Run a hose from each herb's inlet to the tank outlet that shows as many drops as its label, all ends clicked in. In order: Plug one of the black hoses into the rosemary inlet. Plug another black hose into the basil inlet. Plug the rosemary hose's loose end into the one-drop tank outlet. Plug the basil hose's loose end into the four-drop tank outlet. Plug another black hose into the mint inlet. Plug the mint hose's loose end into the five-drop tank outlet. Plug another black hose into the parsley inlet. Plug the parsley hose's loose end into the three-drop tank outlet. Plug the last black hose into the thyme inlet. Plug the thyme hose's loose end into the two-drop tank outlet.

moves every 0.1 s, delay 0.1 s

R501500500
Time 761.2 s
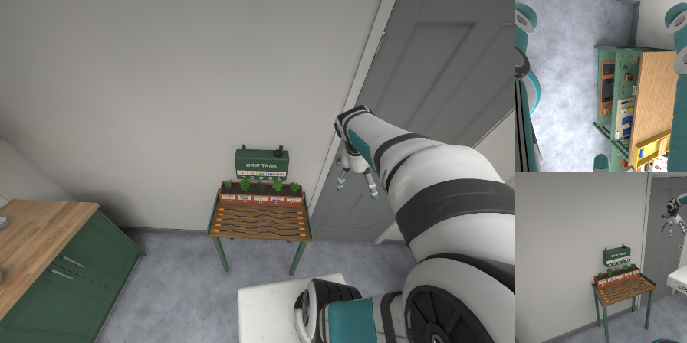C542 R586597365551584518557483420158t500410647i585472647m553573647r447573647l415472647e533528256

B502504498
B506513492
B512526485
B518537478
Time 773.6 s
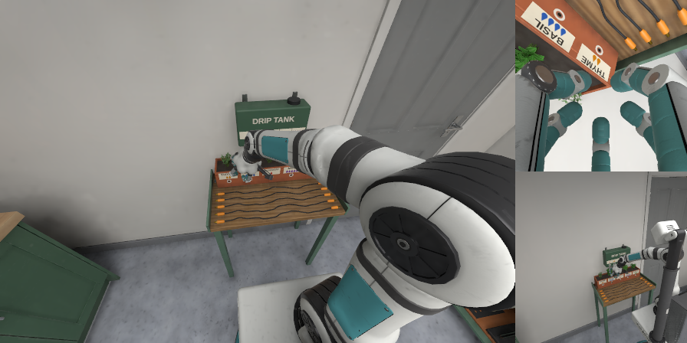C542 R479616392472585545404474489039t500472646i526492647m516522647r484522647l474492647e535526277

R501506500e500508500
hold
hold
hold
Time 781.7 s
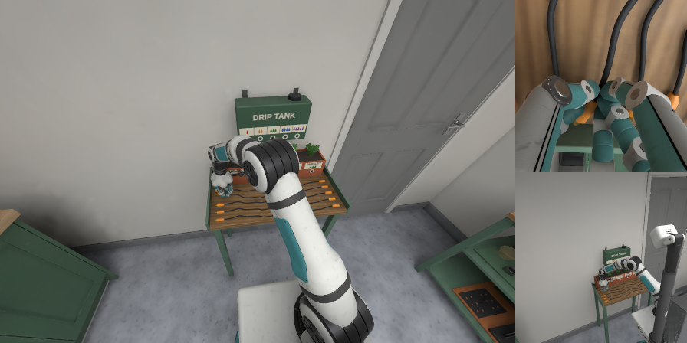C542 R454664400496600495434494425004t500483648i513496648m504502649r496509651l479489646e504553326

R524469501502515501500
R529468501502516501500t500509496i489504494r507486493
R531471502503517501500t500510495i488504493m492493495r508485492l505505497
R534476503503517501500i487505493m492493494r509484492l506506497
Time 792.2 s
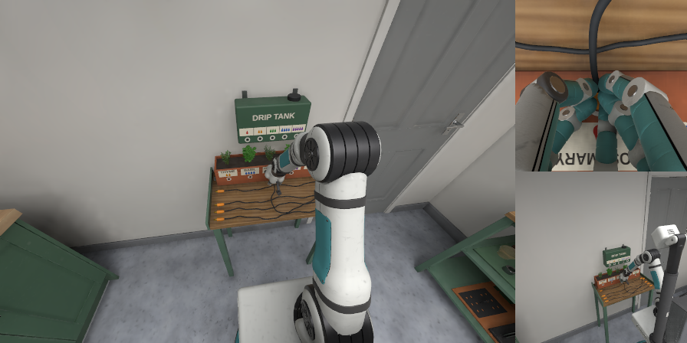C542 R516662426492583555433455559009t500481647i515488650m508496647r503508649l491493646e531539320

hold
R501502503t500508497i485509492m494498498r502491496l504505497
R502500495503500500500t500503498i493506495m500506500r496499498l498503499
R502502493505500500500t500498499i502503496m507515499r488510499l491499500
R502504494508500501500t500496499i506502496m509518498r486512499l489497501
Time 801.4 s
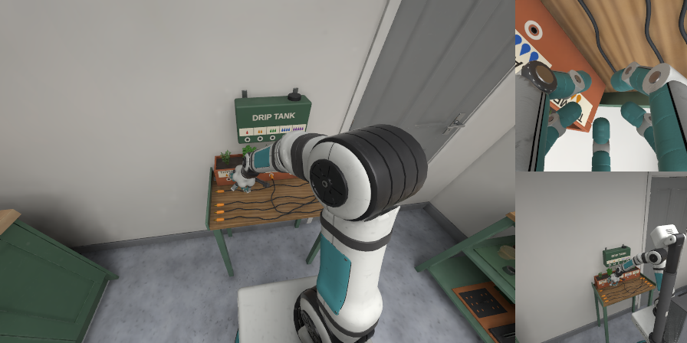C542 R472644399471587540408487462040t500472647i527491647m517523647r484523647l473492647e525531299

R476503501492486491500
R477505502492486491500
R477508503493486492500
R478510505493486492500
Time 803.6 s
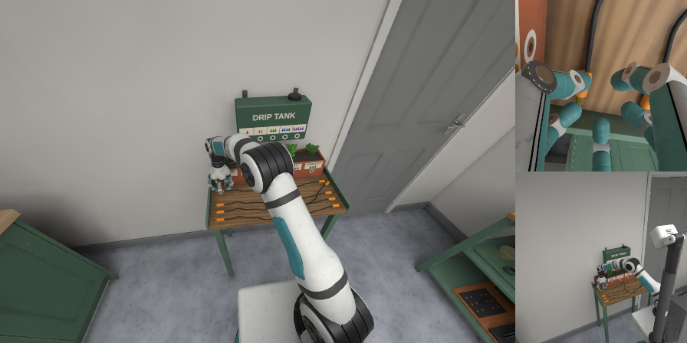C542 R450662407497600494448494415040t500472647i527491647m517523647r484523647l473492647e501559331

R503511504506499501500
R505522507511499501500
R504521504508499501500
R502515501
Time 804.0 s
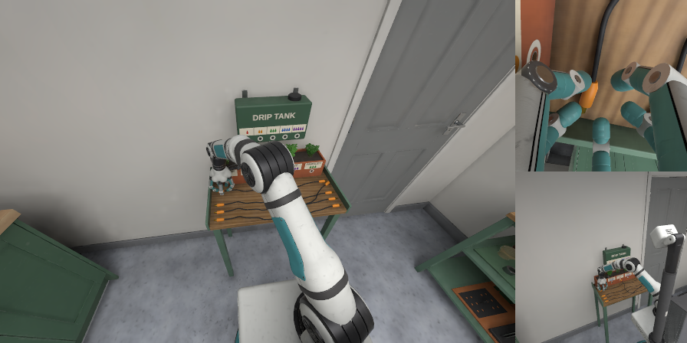C542 R451668409496600503449501414040t500472647i527491647m517523647r484523647l473492647e501559330

R502511500
R501508499t500502500i498501500m499499500r501498500l502500500
R501504498t500505500i495502500m497496500r503496500l505501500
R501501498r503496500
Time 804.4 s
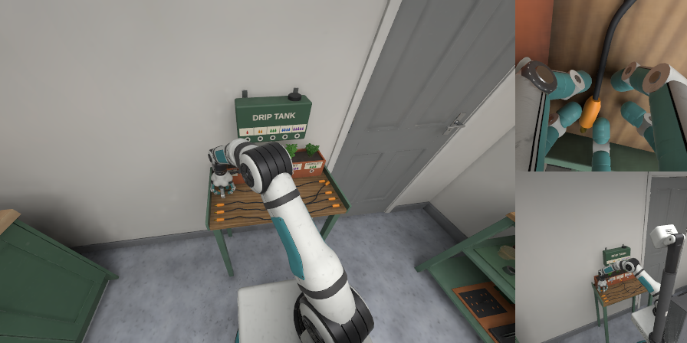C542 R451673410496600505449502414039t500473647i526492647m516522647r484522647l474492647e501560331

R501502498t500505500i495502500m497496500r503496500l506502500
R501503498t500505500i495502500m497496500r503495500l500500499
R501504498t500505500i495501500m497496500r503495499
R501505498t500505500i496501500m497496500r503494499
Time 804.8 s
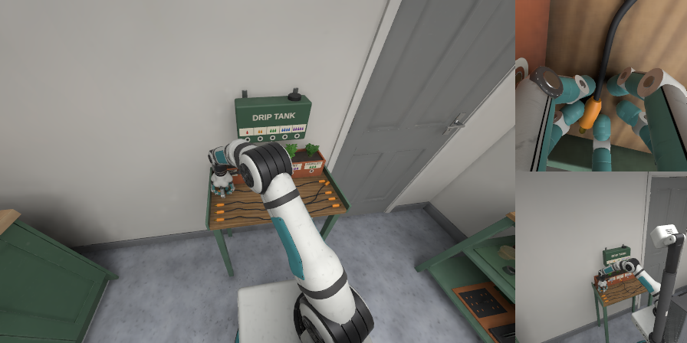C542 R451673410496600505449502414026t500480647i519494646m512517646r488518647l476491647e500560331

Rt500505500i496501500m497497500r503494499
Rt500505500i496502501m498497501r503495500
Rt500506500m498497501r503495500
Rt500506499i496502500m497497500r503494499l499501500
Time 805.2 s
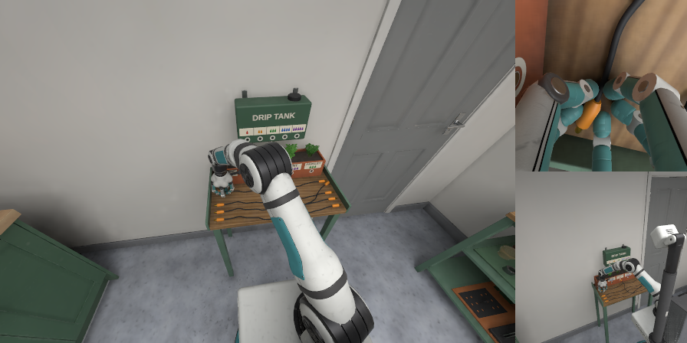C542 R450673410496600505449502414019t500483647i516495647m510514647r490516648l476491646e500560332

Rt500507499i494502500m497496500r504493499
Rt500508499m497495500r502494499
Rt500508499i499499500m497496500r500497499
Rt500503498i499499499m497495500r500497498
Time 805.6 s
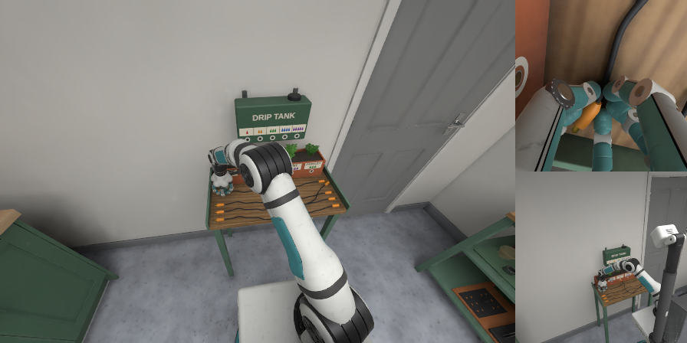C542 R450673410496600505449502414013t500486649i515497648m507510647r491515649l475491647e500560332

Rm496494502
Rm496494501
R501503498t500504498i497499499m496495500
R501500500t500509496i492501496m497497495r503493496l505503498
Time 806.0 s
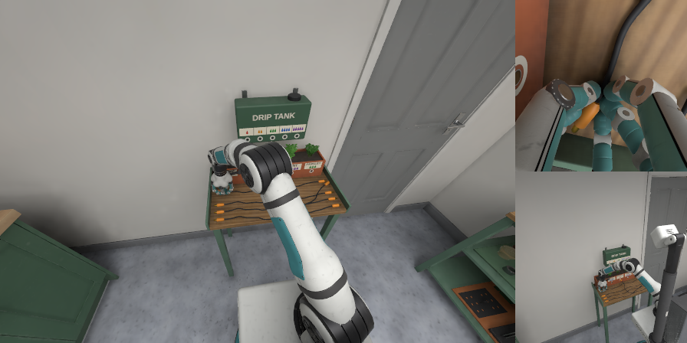C542 R450673410496600505449502414008t500484649i516496648m503503649r491514647l474490647e500560332

R502496500t500513494i488503494m494493492r506490494l510505496
R502491499
R501486498t500509495i492501496m496495494r503493496l505503497
R501486499m495494495
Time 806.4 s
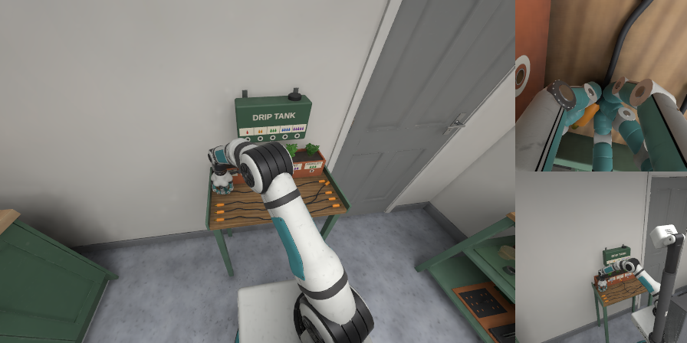C542 R451670409496600505449502414006t500487648i514498647m504505648r494513646l479491645e501558330

R501492500l502503499
hold
hold
hold
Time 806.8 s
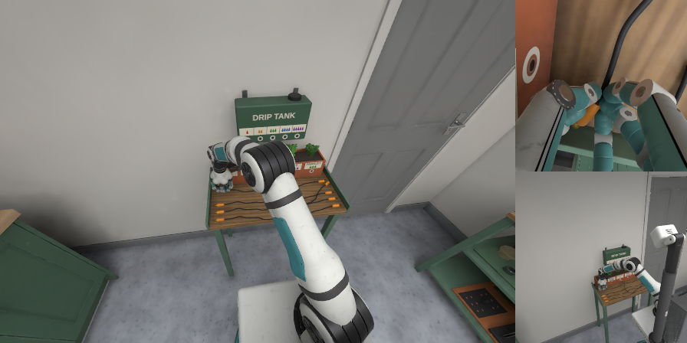C542 R451668409496600505449502414006t500487648i514498647m504505647r494513646l479491645e502558330

hold
hold
R503494497501504501500
R506490494501509501500
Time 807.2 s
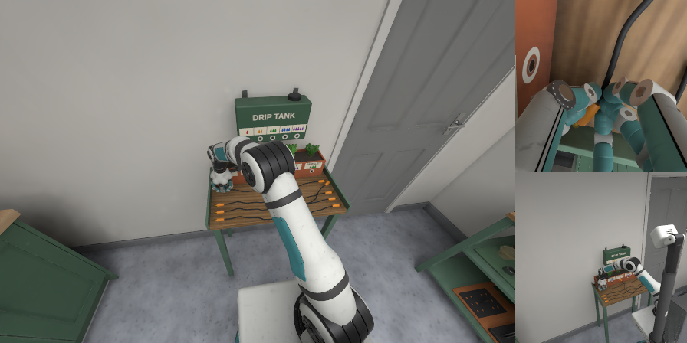C542 R451668409496600505448502415006t500487648i514498647m504505647r494513646l479491645e502557329

R510485492501513502500
R513482490501517502500
R516481490502518502500
R517482491502518503500
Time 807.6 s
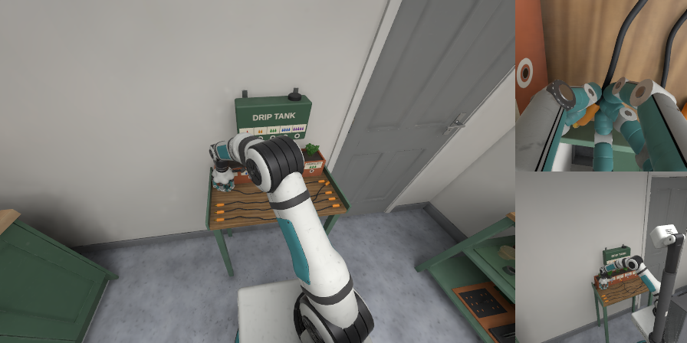C542 R455661406495600508431502428006t500487648i514498647m504505647r494513646l479491645e507549323

R518483492501518503500
R519485493501518503500
R521488494501518502500
R523490495501518502500
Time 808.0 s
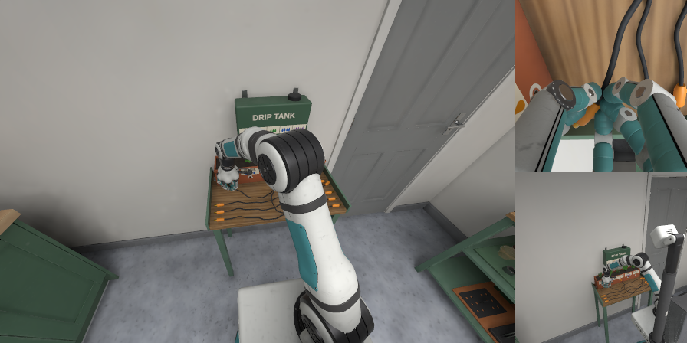C542 R463655403493599512413500450006t500487648i514498647m504505647r494513646l479491645e512542317

R524492497501518503500
R525495499502518503500
R525498501502519502500
R525500502501518502500
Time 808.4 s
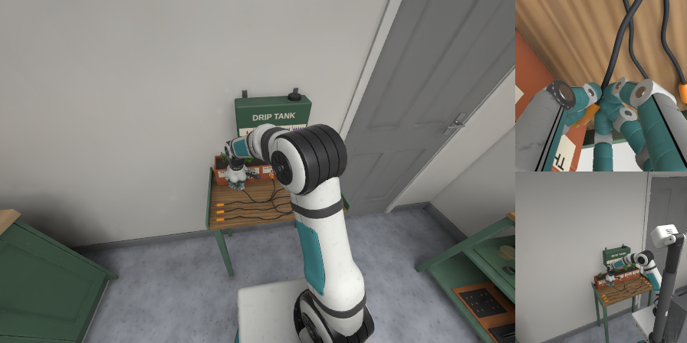C542 R473652402493598517403497477006t500487648i514498647m504505647r494512646l479491645e518538312

R524503503501518502500
R523506504502518503500
R520510506502518503500
R516514508501518502500
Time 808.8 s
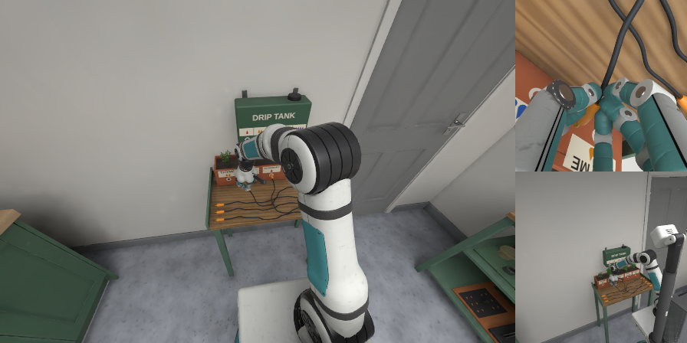C542 R483654404494598521400493505006t500487648i514498647m504505647r494512646l479491645e521538313

R511516509501517502500
R506515508502515502500
R503512505501511502500
R501508503501508501500
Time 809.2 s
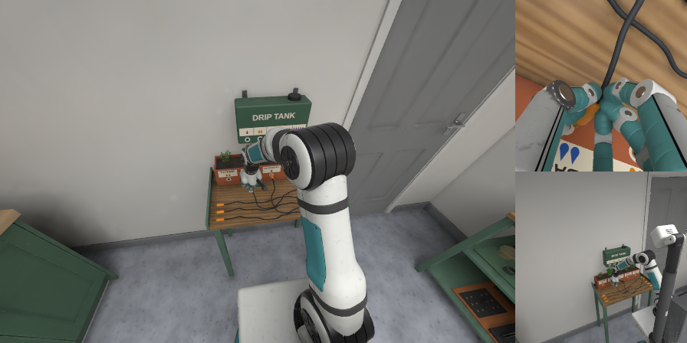C542 R487662408496597523405490529006t500487648i514498647m504505647r494512646l479491645e520540317

R501504502
hold
hold
hold
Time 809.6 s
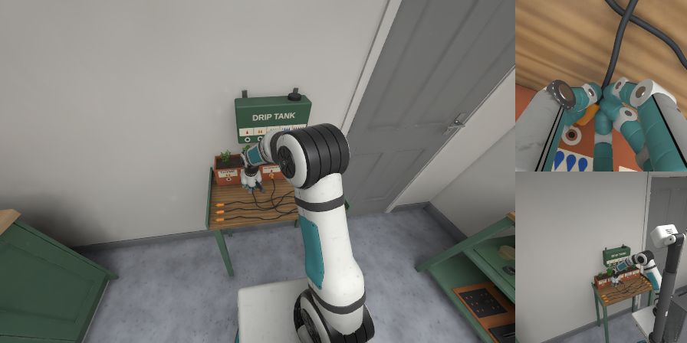C542 R487663409497597524406489533006t500487648i514498647m504505647r494512646l479491645e519541318

hold
R501499504499497499500
R501499508499493499500
R501499509499492499500
